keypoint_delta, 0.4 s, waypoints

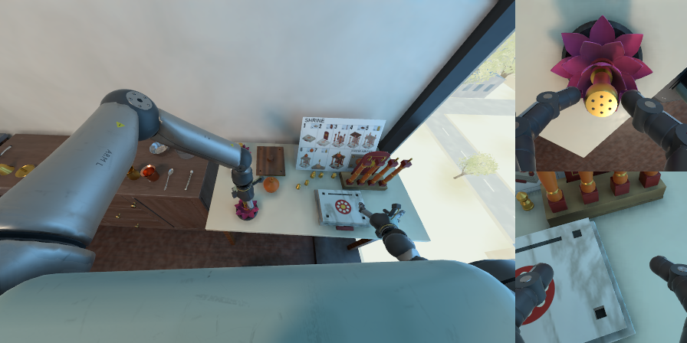R 516 727 294, 26 57 78, 95 -1 -31, 83, tips 0 -51 145, 23 102 129, 0 50 147, -23 102 129. L -54 732 331, 0 100 1, 51 1 -86, 34, tips 0 27 145, 23 -86 141, 0 -25 147, -23 -84 142. Base. Camera 840, 0 83 56, 100 0 0

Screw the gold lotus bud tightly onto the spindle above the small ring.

R500500500496500501504500498t500500500i500500500m500500500r500500500 L500498500504499497496499503t500501500i500484489m500499500r500484489 B500500500
